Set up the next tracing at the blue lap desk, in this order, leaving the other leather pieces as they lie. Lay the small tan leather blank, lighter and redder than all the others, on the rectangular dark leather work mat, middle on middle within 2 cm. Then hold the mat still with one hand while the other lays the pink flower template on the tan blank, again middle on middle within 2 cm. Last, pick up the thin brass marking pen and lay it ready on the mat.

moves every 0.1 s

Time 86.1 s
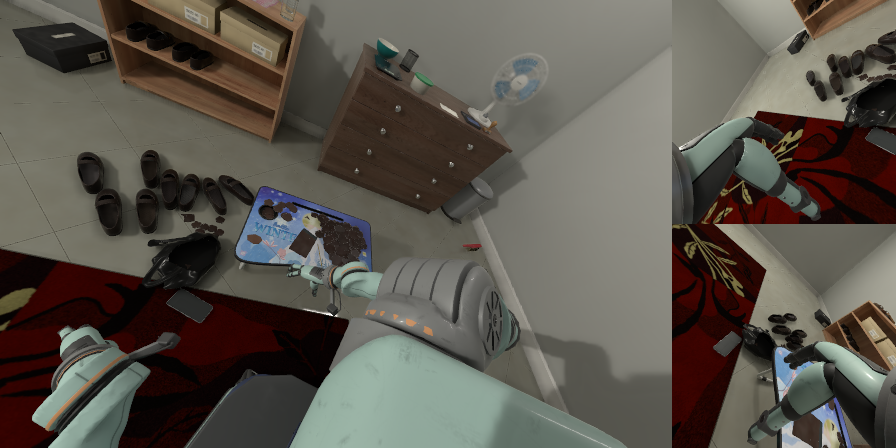C547 R542659316500600500414500552081t513490603i518589604m503590605e617577277 L451645265500600500586500449081t513510603i518411604m503410605e475622181

R500501499 L500501499
R501504499 L501505499
R501510499e500500506 L501512499e502511502
R501514499e500502509 L500514499e502520504
R499511500e500502507 L499510500e502519505
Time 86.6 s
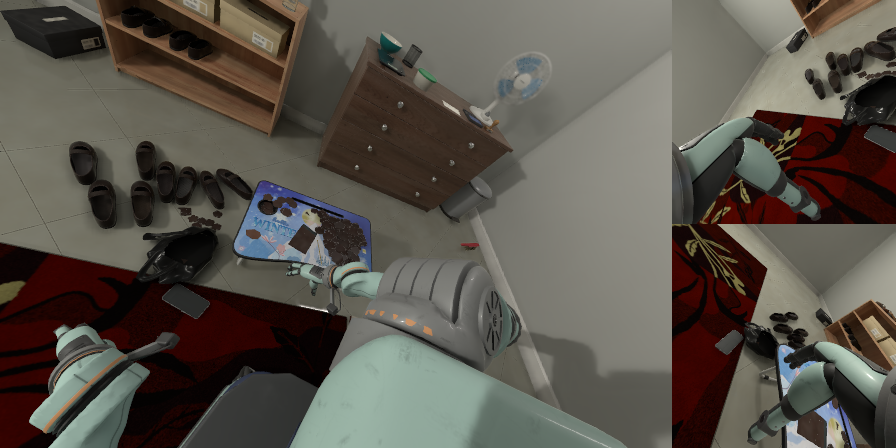C547 R543662315501600499415501552081t513490603i518589604m503590605e617577277 L451648264500600499585499448081t513510603i518411604m503410605e475625180

R499502501 L499500501
hold
hold
hold
hold
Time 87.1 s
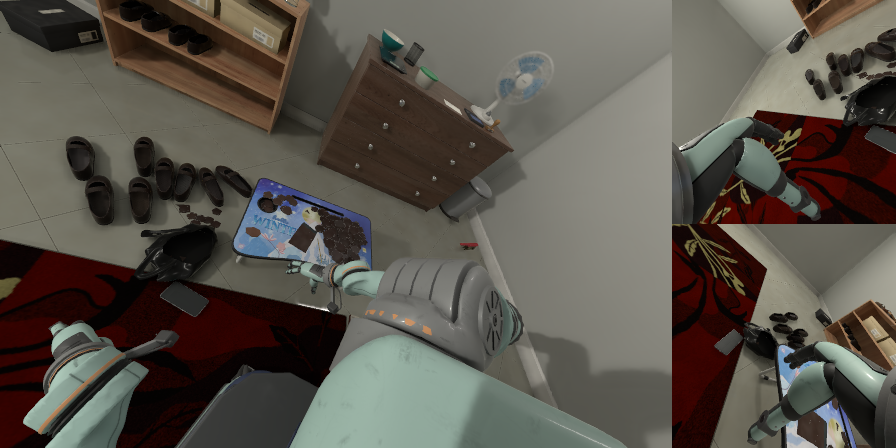C547 R550658312500600500415500553081t513490603i518589604m503590605e624574274 L458644261500600500585500447081t513510603i518411604m503410605e481623177

R502503510500501500500t500504501i500497501m500496500
R505505523500502500500t500509501i500491501m500491500
R508508535500506500500t500511501i500489501m500488500
R509511545501509500500t500513500i500488500m500488500
R510513549501511500500t500511500i500490500m500488500
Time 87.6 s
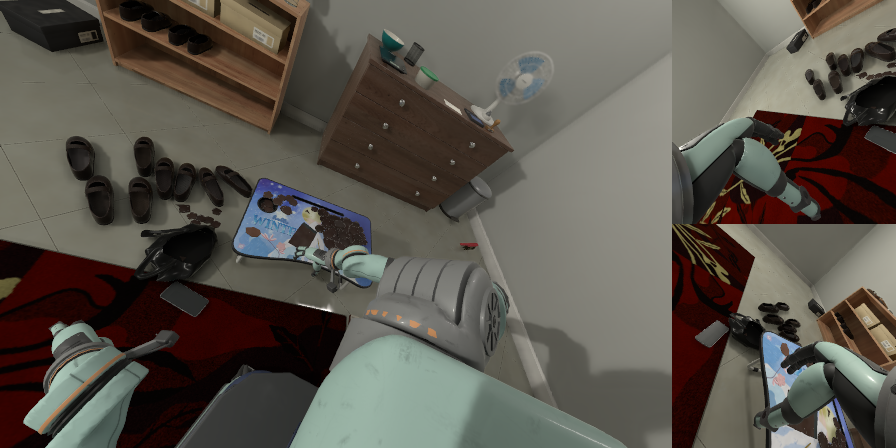C547 R554662329500600500421500561061t513503605i518576605m503577605e621574283 L458644261500600500585500447081t513510603i518411604m503410605e481623177

R511514550500512500500t500512500i500489500m500488500
R511514550500512500500t500504500i500498500m500498500
R510515550501512499500t500510500i500494500m500497500
R510517549501512499500t500503500i500498500m500497500
R510518548501512500500t500504500i500497500m500497500
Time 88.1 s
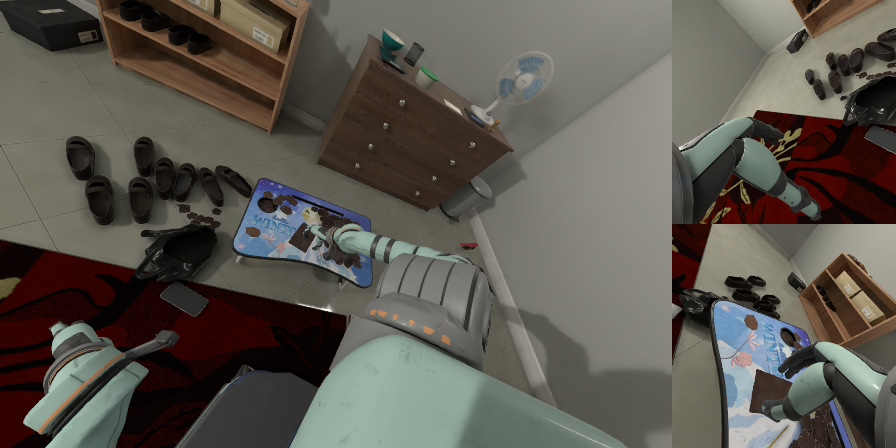C547 R559671357500600499437500578042t513514605i518567606m503568605e613579298 L458644261500600500585500447081t513510603i518411604m503410605e481623177

R510517546501512500500t501511498i500492499m500494499
R509517542501510500500t500501500i500498500m500499500
R507516536500508499500t500498500m500499500
R506513528500506499500
R504510519
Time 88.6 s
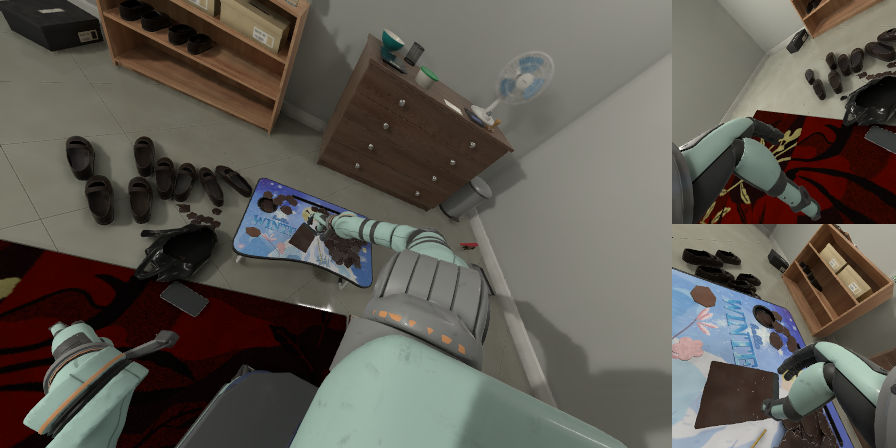C547 R563678376500600500450500586039t513514604i518565606m503566605e600582313 L458644261500600500585500447081t513510603i518411604m503410605e481623177

R503506513
R503503508
R502501503
hold
hold
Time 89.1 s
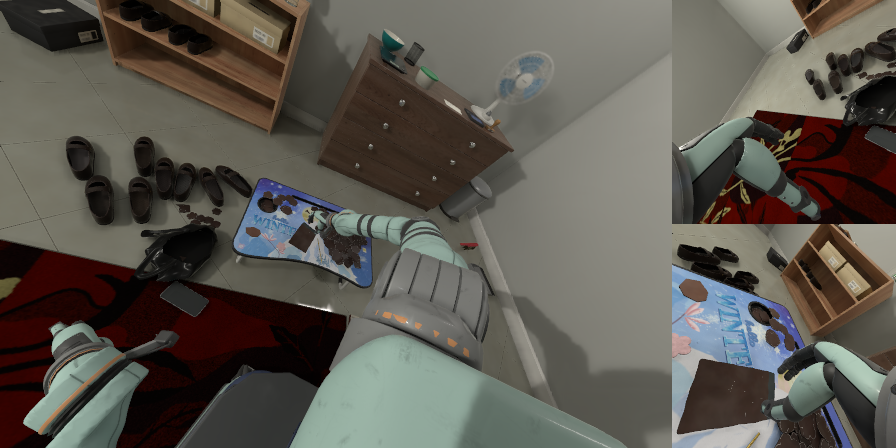C547 R564679379500600500450500586039t513514604i518565606m503566605e596580318 L458644261500600500585500447081t513510603i518411604m503410605e481623177

R499509502501500500500
R498518505502501501500
R499521506502501501500
R499520505502500501500
R500519503502500501500
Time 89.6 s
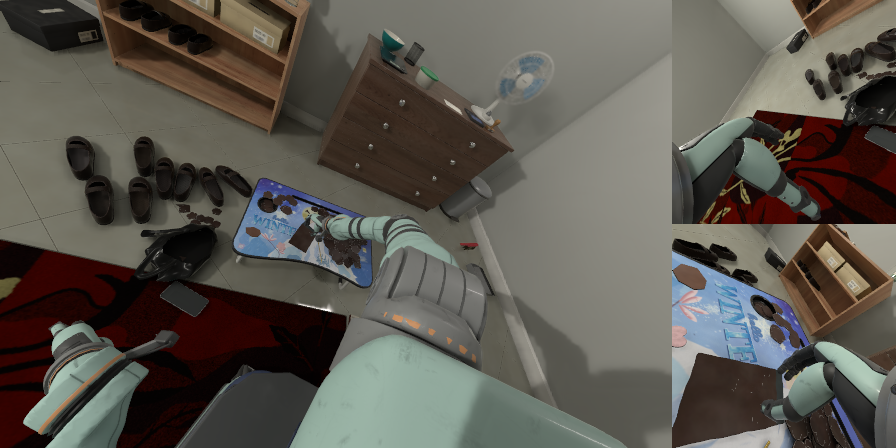C547 R563688381498600503450496587039t513514604i518565606m503566605e587586321 L458644261500600500585500447081t513510603i518411604m503410605e481623177

R500517502
R500514502501500500500
R501512501501500500500
R501510500
R500507501
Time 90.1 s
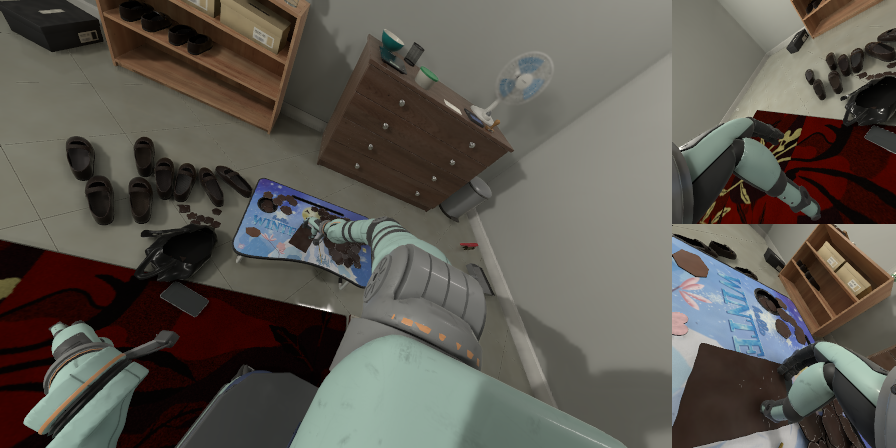C547 R563694382498600504450495587040t513513604i518565606m503566605e580592321 L458644261500600500585500447081t513510603i518411604m503410605e481623177

R500507500
hold
hold
R500506499498500499500
R500506499496500498500
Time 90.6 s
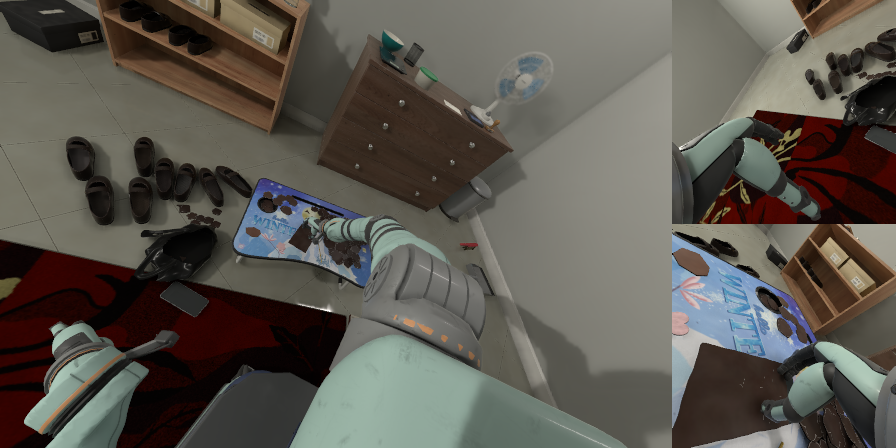C547 R563694382499600501450499587039t513514604i518565606m503566605e578592322 L458644261500600500585500447081t513510603i518411604m503410605e481623178

R499505497497499498500t500500501
R499505494499497499500
R498505489500494500500
R497505485500491500500i501500500
R496505482500488500500t500498500
